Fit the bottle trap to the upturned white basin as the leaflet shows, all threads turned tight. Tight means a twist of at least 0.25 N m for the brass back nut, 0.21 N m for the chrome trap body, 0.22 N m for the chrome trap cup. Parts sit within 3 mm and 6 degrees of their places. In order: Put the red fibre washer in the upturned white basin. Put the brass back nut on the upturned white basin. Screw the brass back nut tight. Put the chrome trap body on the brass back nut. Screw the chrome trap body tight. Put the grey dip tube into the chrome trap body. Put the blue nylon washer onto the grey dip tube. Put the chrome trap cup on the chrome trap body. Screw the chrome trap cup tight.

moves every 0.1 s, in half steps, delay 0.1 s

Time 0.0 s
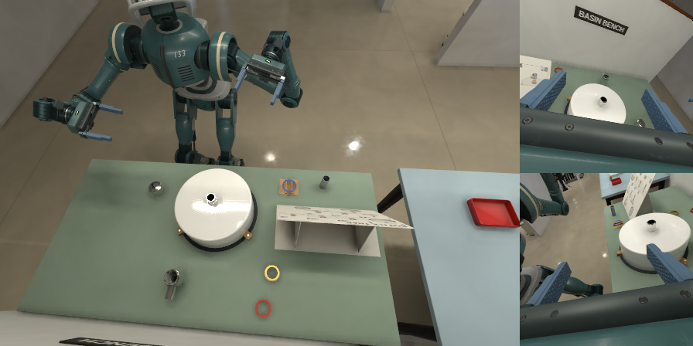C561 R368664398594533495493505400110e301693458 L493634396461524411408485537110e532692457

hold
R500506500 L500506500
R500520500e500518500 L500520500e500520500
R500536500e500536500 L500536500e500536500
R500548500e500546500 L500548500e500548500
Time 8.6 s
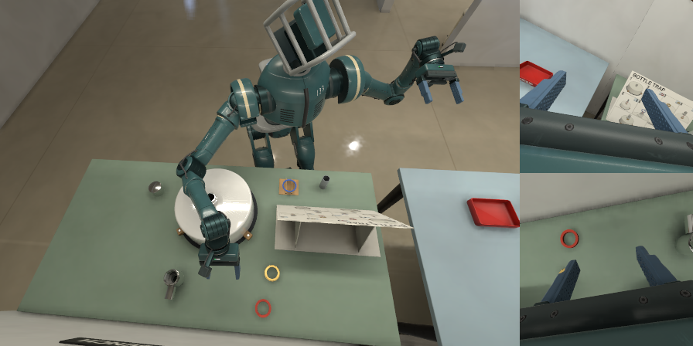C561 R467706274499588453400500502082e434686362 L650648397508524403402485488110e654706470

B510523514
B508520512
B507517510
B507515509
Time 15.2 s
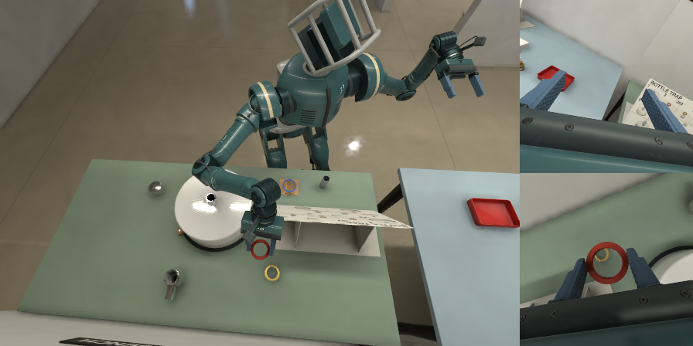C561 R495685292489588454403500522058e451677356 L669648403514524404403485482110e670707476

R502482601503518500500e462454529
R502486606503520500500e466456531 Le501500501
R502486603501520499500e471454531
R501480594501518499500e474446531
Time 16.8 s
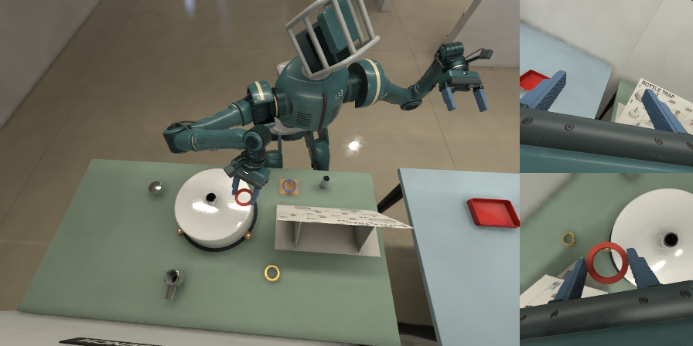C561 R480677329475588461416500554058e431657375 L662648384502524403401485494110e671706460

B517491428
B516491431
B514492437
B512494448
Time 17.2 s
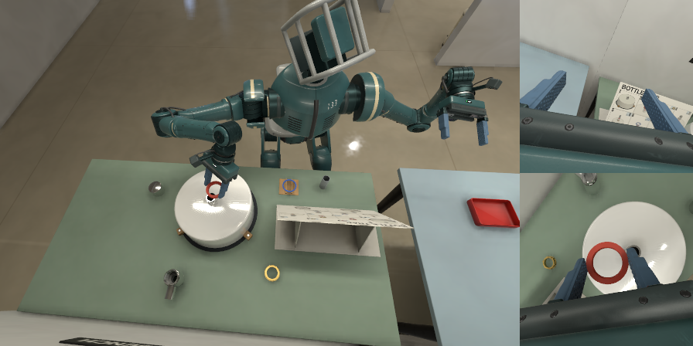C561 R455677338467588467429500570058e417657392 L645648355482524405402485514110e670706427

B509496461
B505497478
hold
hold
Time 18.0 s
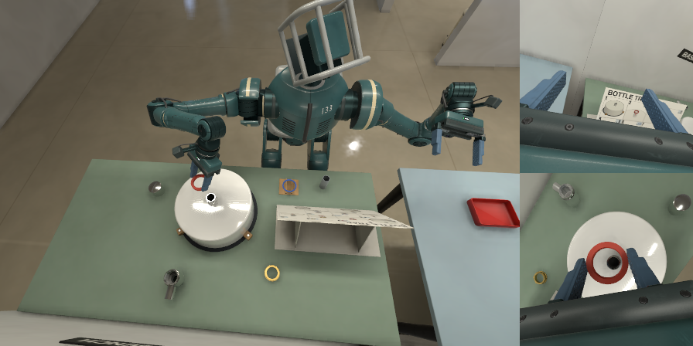C561 R445677344464588470436500577058e411657404 L635648342473524407404485523110e666706409

R500532500
R500560500
R500580500
R500590500
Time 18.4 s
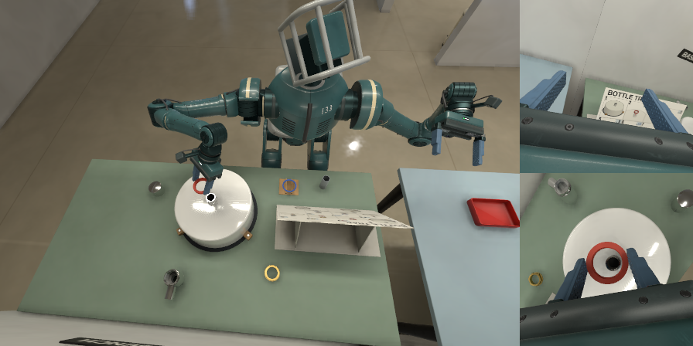C561 R445686344464588470436500577058e410659405 L635648342473524407404485524110e666706409

R502586501
R502566501
R502544501
R500522500
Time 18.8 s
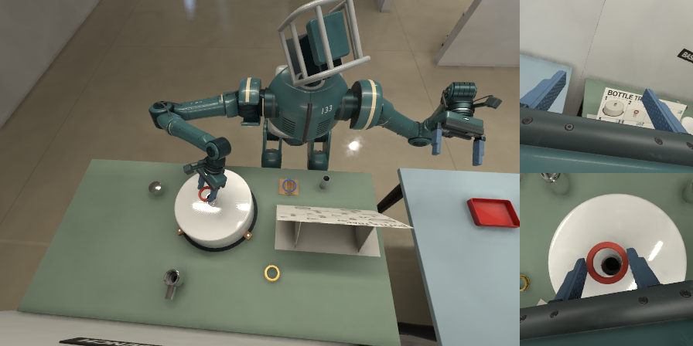C561 R445702344464588470436500577058e409664409 L635648342473524407404485524110e666706409

hold
R500500500
hold
R502502501
R505512504
R509524509
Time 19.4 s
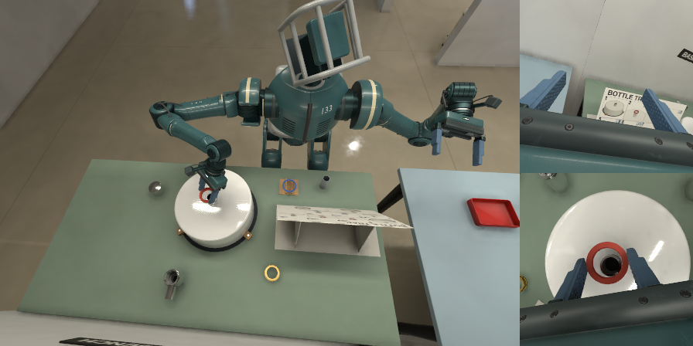C561 R445704344464588470436500577058e409665409 L635648342473524407404485523110e666706409

R508528508500502500500
R503524503
R500520500
R499520502
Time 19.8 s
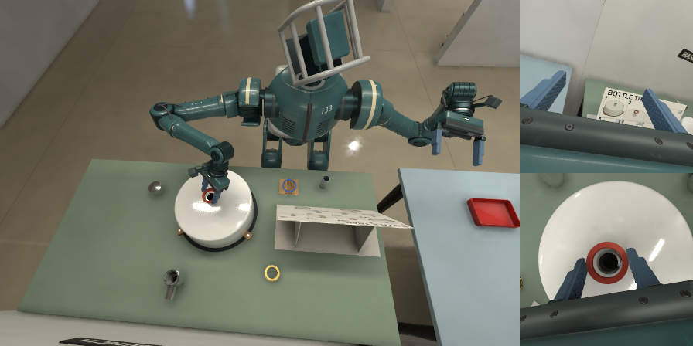C561 R446709345464588470437500577058e409666409 L635648342473524407404485523110e666706409

R500518500
R500518500
R500524500
R500532500
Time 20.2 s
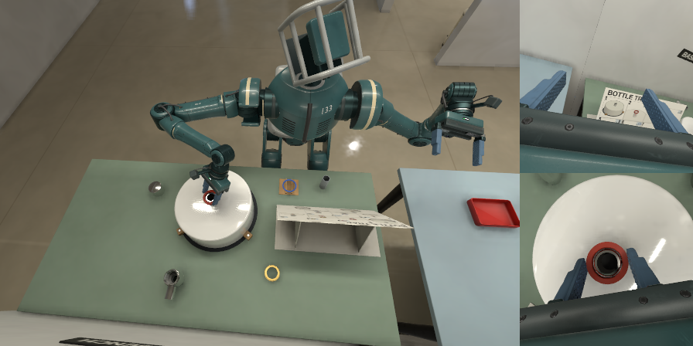C561 R446713345464588471437500577058e408667409 L635648342473524407404485523110e666706409

R500536500
R501534498
R500526500
R500516500
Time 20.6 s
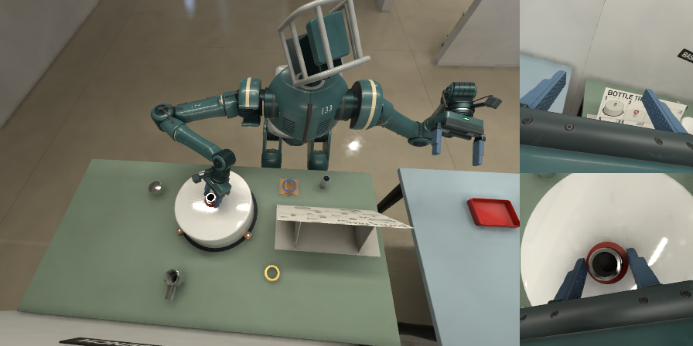C561 R446720345464588471437500577058e408669409 L635648342473524407404485524110e666706409

hold
R502502501
hold
hold
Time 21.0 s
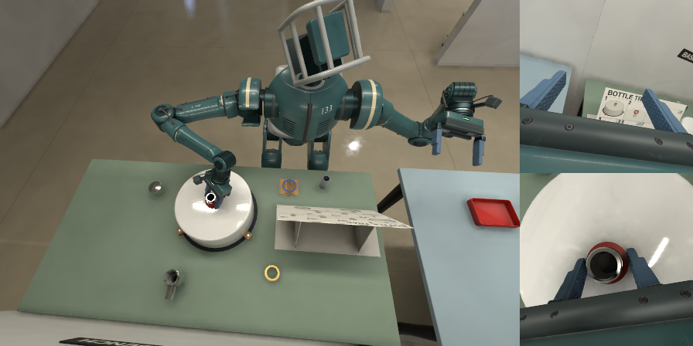C561 R446721345463588470437500577058e408669409 L635648342473524407404485523110e666706409

R500502500500500500519
hold
hold
hold
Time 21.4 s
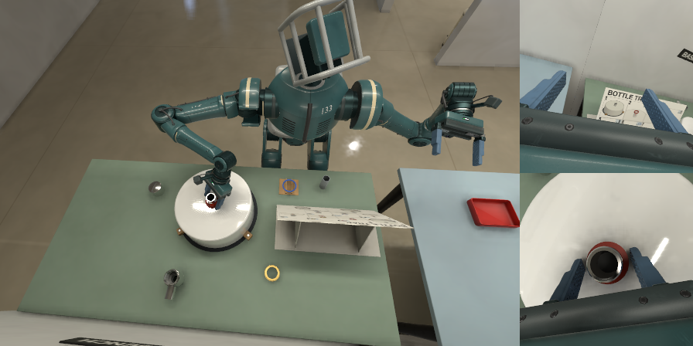C561 R446722345463588470437500577070e409669409 L635648342473524407404485523110e666706409

hold
R500488500
R500472500
R500446500e499482506
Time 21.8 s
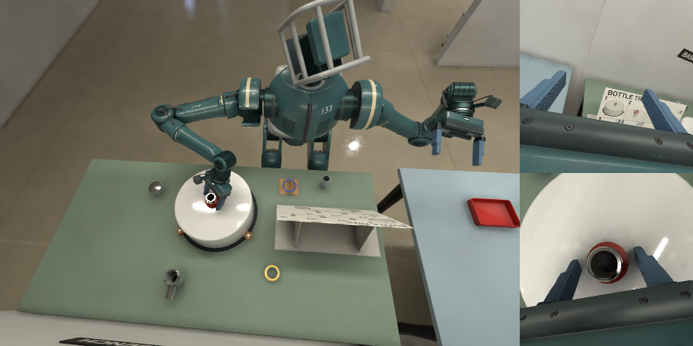C561 R446720345463588471437500577077e409669409 L635648342473524407404485523110e666706409

R502432495501496498505e500478500
R514434473505488498500e508476473
R528450447510478498500
R540466424514468498500
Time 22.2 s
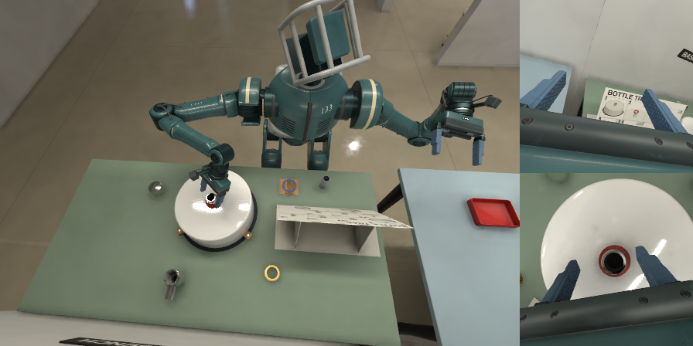C561 R448707342466589470432499574082e409665407 L635648342473524407404485523110e666707409

R547476409515460496500
R554490408516458494500
R557500411518458495500
R563514416517458497500
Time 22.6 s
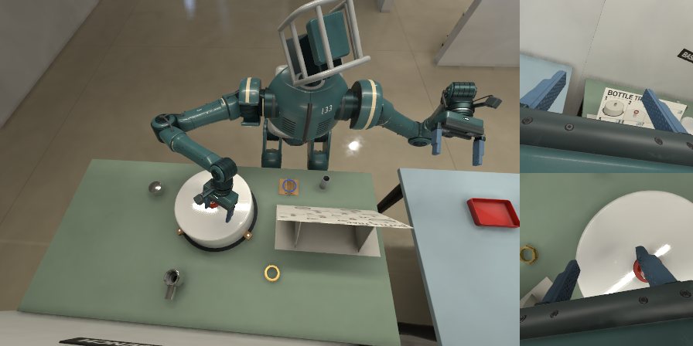C561 R458703324477594473415494552082e415662391 L635648342473524407404485523110e666706409

R567522418515458496500
R570532421515460496500e557500427
R568538425515460496500
R571542429515460496500
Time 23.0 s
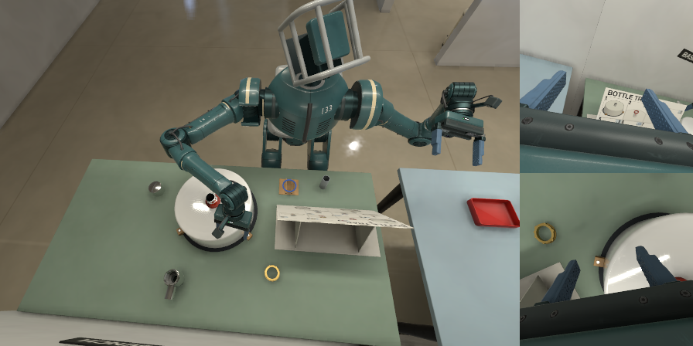C561 R473708307487597480403492523082e426662374 L635648342473524407404485523110e666706409

R569548434515462496500
R569554439515464496500
R569560443513466495500
R569566447512466497500
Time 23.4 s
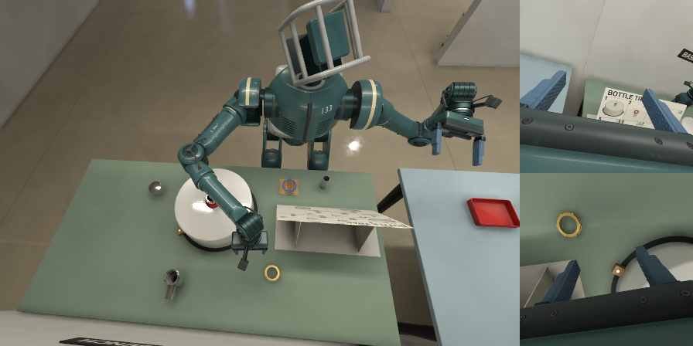C561 R487718294495599489400494496082e442665360 L635648342473524407404485523110e666706409

R569570452512468497500
R562564459511472496500
R550554465508476497500
R535540474505482498500
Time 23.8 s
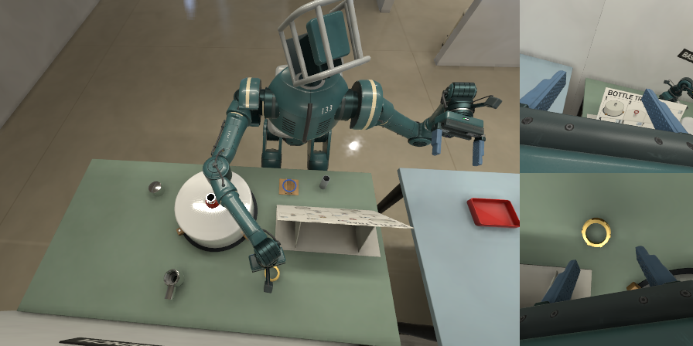C561 R501731284500600498403499474082e461672351 L635648342473524407404485523110e666706409

R523526484504490500500
R508512492502496501500
hold
hold
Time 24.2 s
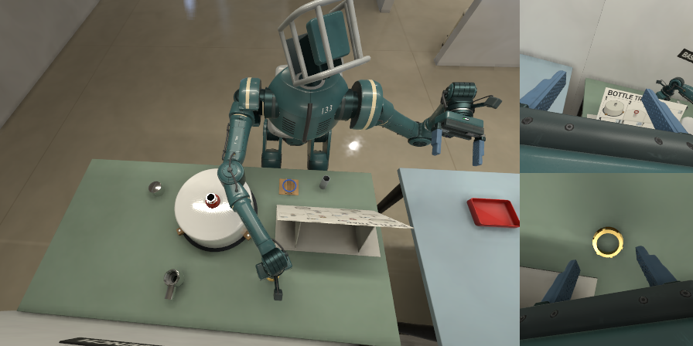C561 R505736281500600501406500467082e473675349 L635648342473524407404485523110e666706409

hold
R498516499500498500500
R498534499
R498552499500496500500
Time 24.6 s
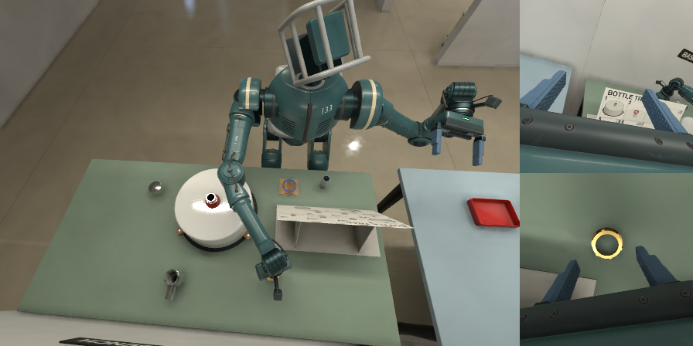C561 R505738281500600500406500466082e473675349 L635648342473524407404485524110e666706409

R496558498498494499500
R498552499
R500540500
R501526498
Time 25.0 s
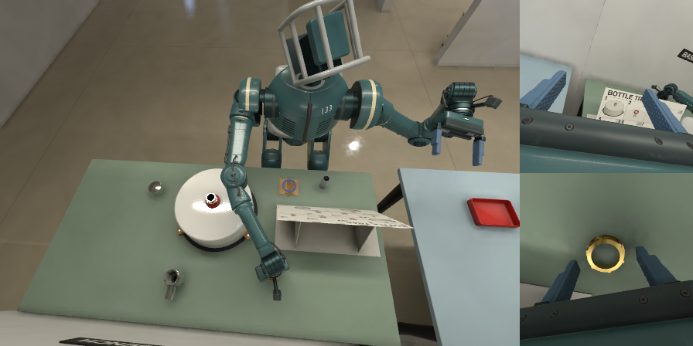C561 R504749281500600500407500464082e474681349 L635648342473524407404485523110e666706409

R498514499
R498506499
R500502500
hold
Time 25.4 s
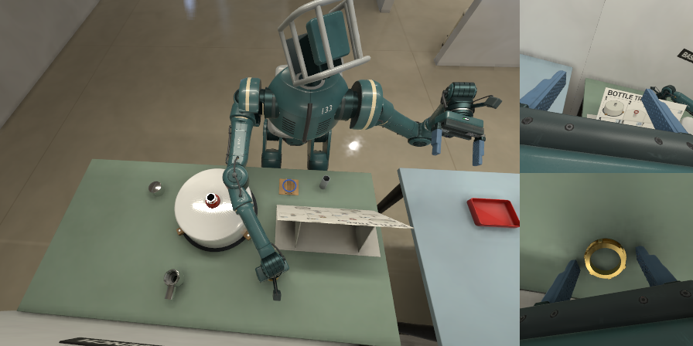C561 R504751281500600500407500464082e475683349 L635648342473524407404485523110e666706409

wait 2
R500500500500500500460
R500500500500500500460
R500500500500500500460
R500500500500500500460
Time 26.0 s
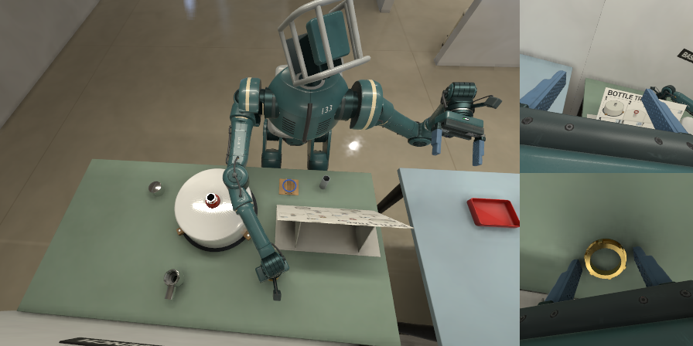C561 R504751281500600500407500464070e475683349 L635648342473524407404485523110e666706409

R500500500500500500460
R500500500500500500460
R500498500500500500490
R500486500500500500490
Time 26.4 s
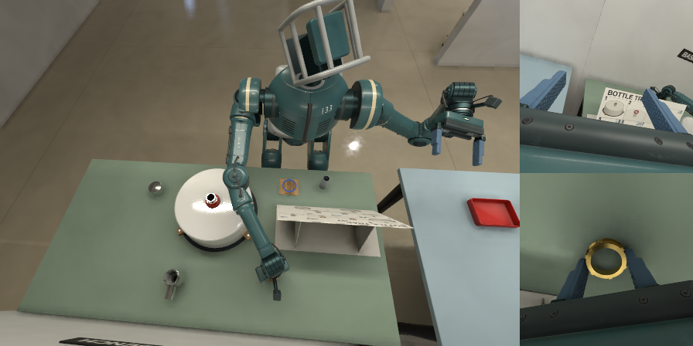C561 R504751281500600500407500464053e475683349 L635648342473524407404485523110e666706409

R497470501500500500490
R490450509
R476436520
R458428536
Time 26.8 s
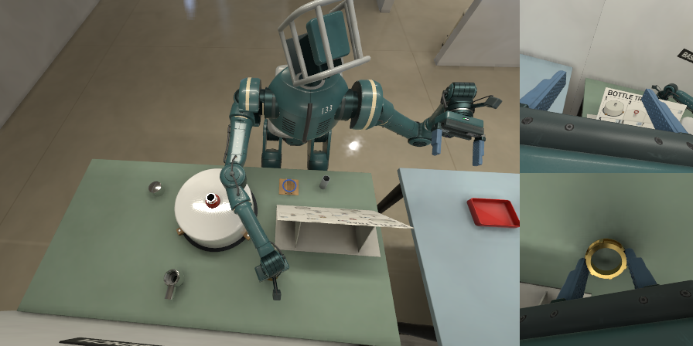C561 R503746282500600500407500464053e472680349 L635648342473524407404485523110e666706409

R444426547502498501500
R436428555
R436430557
R437432559501498498500
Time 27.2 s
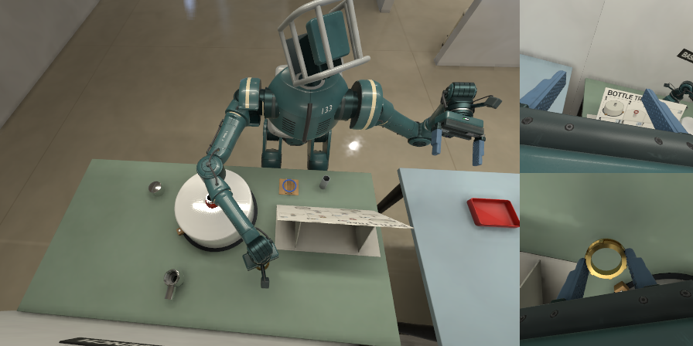C561 R493731290500600500407500463053e453673354 L635648342473524407404485524110e666707409

R438434562
R440440567502498501500
R441444570
R443448575
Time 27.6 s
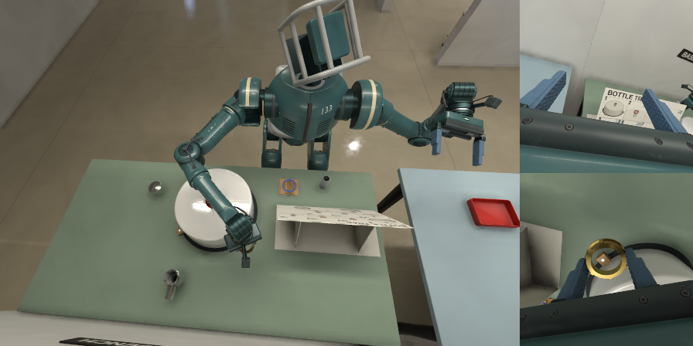C561 R480718303500600499408500462053e436667365 L635648342473524407404485524110e666707409

R442452582501498498500
R445454585
R447458586502498501500
R450466589502498501500
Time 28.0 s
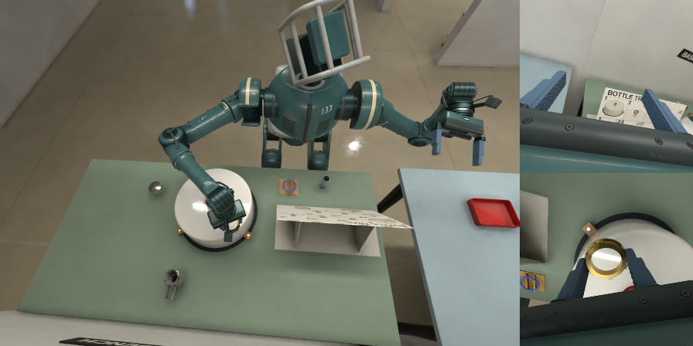C561 R468707320501600499408500461053e422664379 L635648342473524407404485524110e666707409

R454476594
R462490597503498499500
R468500597
R472506593502498501500
